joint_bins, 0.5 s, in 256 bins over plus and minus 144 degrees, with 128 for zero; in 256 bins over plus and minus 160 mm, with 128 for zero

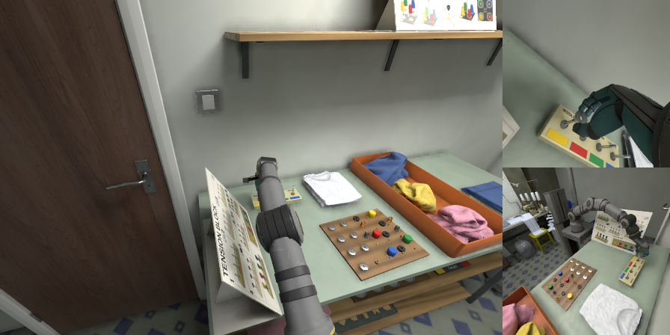R joints -3 58 -25 50 28 39 -9, 703 -89 893, 0 0 -100, 98 -19 0, 21, tips 12 22 104, 20 55 105, 5 56 105. Torso joints 492. Base. Camera 26 135 1483, 80 -22 -56, -27 -96 0

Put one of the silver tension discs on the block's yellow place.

128 128 128 128 128 128 128 20 128 128 128 128 128 128 128 128 128 128 128 128 128
